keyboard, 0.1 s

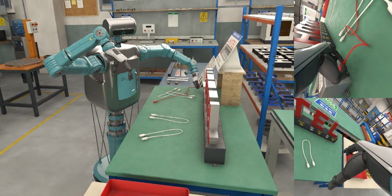R -135 304 1149, 0 100 0, 81 0 -59, 96, tips 15 -12 123, 21 106 124, 4 106 125. L 426 643 1929, 40 91 -9, 23 -1 97, 1, tips 18 -35 106, 19 -59 107, 6 -45 62. Base. Camera 675, -1 35 94, 100 3 0

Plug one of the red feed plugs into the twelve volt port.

L> d1 j1 x1
